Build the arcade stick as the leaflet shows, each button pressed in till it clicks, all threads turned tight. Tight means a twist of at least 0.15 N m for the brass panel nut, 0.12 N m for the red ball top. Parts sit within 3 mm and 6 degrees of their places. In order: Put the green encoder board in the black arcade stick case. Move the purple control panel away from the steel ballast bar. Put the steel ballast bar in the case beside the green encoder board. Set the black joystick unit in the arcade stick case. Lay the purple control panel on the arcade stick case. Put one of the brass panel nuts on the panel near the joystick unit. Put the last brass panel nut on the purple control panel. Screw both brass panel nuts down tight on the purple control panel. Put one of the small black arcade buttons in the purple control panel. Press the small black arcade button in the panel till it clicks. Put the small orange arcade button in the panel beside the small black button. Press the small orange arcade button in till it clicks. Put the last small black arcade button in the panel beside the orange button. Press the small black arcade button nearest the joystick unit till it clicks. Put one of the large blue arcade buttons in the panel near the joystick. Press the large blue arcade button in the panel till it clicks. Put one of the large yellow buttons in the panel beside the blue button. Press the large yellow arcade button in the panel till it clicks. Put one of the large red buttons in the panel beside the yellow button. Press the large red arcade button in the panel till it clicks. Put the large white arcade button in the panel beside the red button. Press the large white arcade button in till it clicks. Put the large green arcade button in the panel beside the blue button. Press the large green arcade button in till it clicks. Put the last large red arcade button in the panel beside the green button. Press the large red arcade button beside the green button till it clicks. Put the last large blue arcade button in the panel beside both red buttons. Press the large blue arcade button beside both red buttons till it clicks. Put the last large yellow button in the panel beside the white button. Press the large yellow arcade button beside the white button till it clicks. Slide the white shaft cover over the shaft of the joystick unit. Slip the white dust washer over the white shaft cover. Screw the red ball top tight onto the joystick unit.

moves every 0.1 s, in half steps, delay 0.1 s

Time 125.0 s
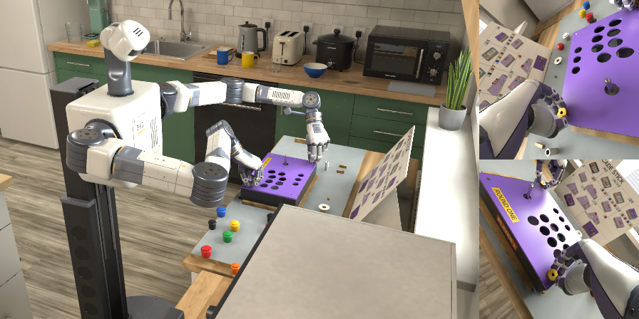C527 R513703603501600500600499509002t508538623i524556626m506555625r490541564l479540558e482657517 L575703651501600500488500599011t520465623i524437625m505441624r490457556l478459551e495651697

L492498498500570500500t493478491i497516494m501506497
Lt490479491m501504498
L490496500502510502500
Lt487478490m501501498
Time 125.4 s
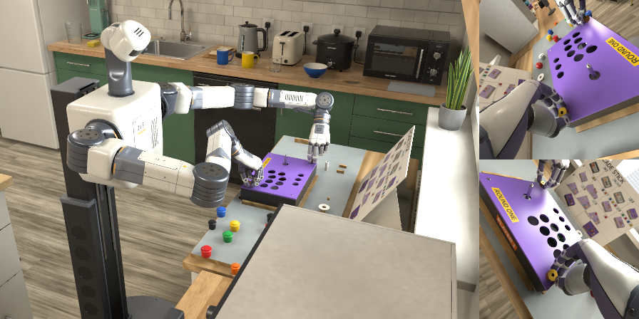C527 R514703603500600500600500509002t508538623i524556625m506555625r490541564l479540558e482657517 L575703650501600499525501597009t524465623i524437625m505445623r490457556l478459551e505652684

hold
Rt508500501i499500500m500501500 Lt493487496i499510497m501501499
Rt507494501i500506500m500507500r500500501l500499501 Lt498498499i500502499m500501500
Rt507486501i500514500m500515500r500500502 Lt500502500i500498500m500498500
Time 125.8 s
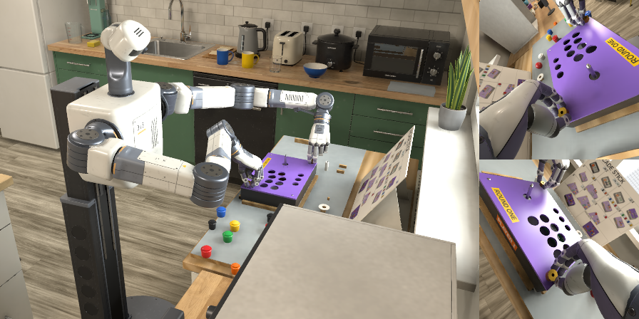C527 R514703603500600500600500509003t508537624i524556625m506555625r490541564l479540558e482657517 L575703651500600499525501597009t524465623i524437625m505445623r490457556l478459551e505652684

R492500506t507483501i500517500m500517500l500500502 Lt499503500i500496500m500496500
Rt508484501i500512500l500500501 L492496502t498506500i500493500m500489501r500501501l500501501
R494498502t506490500m500506500 Lt493508501i500496500m501486502r500501502l501502503
R500496496t501497500 L498492504t492507501m501488502r500501505l501502505
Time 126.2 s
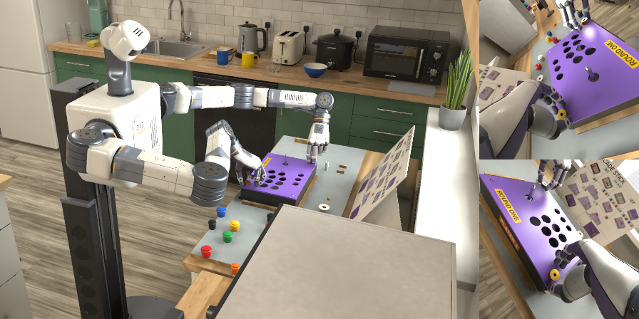C527 R513703604500600500600500510035t514522625i524572625m506572625r491541566l479539560e482657517 L574702650500600499526501596018t524469623i524433625m504440623r490457556l478459551e505652684

R510488486500498500500t499501500 L502474506502496500500t493504501m502495501r500501504
R521482467500496500500 L506456514500488500500m501500500r500501506
R534484443500494500500 L507444528500476500500m501502500r500501505l500500502
R544492423500492500500 L509446540500466500500r500501505e477472533
